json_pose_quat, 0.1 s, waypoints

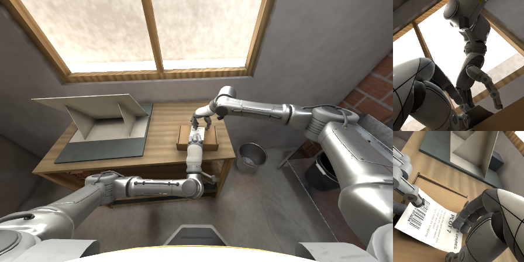R 635 -22 862, 0 -2 -100, 29 96 -2, 41, tips 14 22 134, 25 79 135, 6 79 135, -11 81 132. L 542 -2 878, 94 1 -33, -33 -1 -94, 8, tips 16 -33 134, 17 -68 136, 7 -46 79, -11 -43 71. Base. Head 1 48. Camera 130 0 1390, 67 1 -74, 1 -100 0
{"right": {"position": [0.635, -0.022, 0.862], "rotation": [0.000, -0.149, -0.989, 0.013], "gripper": 0.041, "thumb": [0.014, 0.022, 0.134], "index": [0.025, 0.079, 0.135], "middle": [0.006, 0.079, 0.135], "ring": [-0.011, 0.081, 0.132]}, "left": {"position": [0.542, -0.002, 0.878], "rotation": [0.408, -0.582, 0.573, -0.409], "gripper": 0.008, "thumb": [0.016, -0.033, 0.134], "index": [0.017, -0.068, 0.136], "middle": [0.007, -0.046, 0.079], "ring": [-0.011, -0.043, 0.071]}, "base": [0.000, 0.000, 0.000], "head": [0.009, 0.834]}

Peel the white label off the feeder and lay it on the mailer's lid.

{"right": {"position": [0.637, -0.025, 0.851], "rotation": [0.005, -0.158, -0.987, 0.024], "gripper": 0.046, "index": [0.023, 0.085, 0.136], "middle": [0.007, 0.084, 0.137], "ring": [-0.011, 0.081, 0.131]}, "left": {"position": [0.544, -0.001, 0.877], "rotation": [0.407, -0.582, 0.573, -0.407], "thumb": [0.016, -0.034, 0.134], "index": [0.016, -0.068, 0.136], "middle": [0.006, -0.047, 0.081], "ring": [-0.011, -0.043, 0.072]}, "base": [0.000, -0.001, 0.000]}
